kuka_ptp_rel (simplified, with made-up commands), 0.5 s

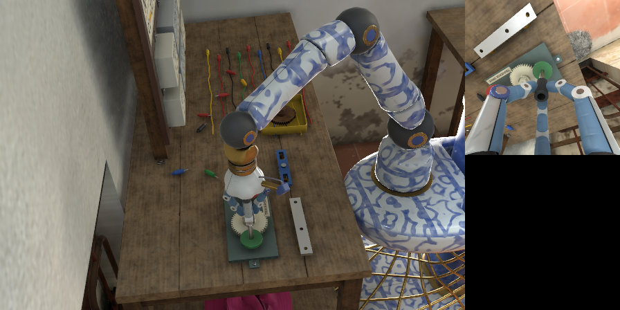R joints 5 24 30 92 -13 69 4, 501 136 131, -2 -1 -100, 92 40 -2, 17, tips 0 -18 145, 14 8 145, -14 8 145. Torso joints 399. Base. Camera 605 931 1037, -8 -74 -67, -98 18 -8

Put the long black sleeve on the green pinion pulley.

PTP_REL {A1 -0.24, A2 0.70, A3 -0.32, A4 1.21, A5 -0.41, A6 -1.84, A7 0.37}
GRIP(2.6)
